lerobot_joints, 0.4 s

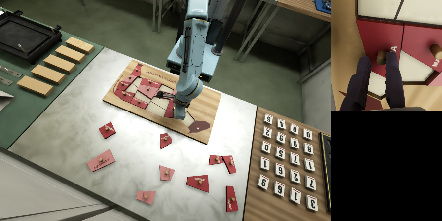R joints -1 36 15 100 -38 54 -97, 582 85 46, 6 -12 -99, -92 -39 0, 21. Torso joints 415. Base. Camera 960 121 697, -48 -10 -87, -38 92 10
{"j1.pos": -1.3, "j2.pos": 35.8, "j3.pos": 15.4, "j4.pos": 99.6, "j5.pos": -37.7, "j6.pos": 54.3, "j7.pos": -97.4, "grip.pos": 28, "t1.pos": 415.1, "forward.pos": 0.0, "left.pos": 0.0, "turn_left.pos": 0.0}

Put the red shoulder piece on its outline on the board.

{"j1.pos": -1.7, "j2.pos": 36.2, "j3.pos": 14.7, "j4.pos": 90.8, "j5.pos": -36.0, "j6.pos": 64.5, "j7.pos": -96.8, "grip.pos": 35, "t1.pos": 415.1, "forward.pos": 0.0, "left.pos": -0.2, "turn_left.pos": 0.0}
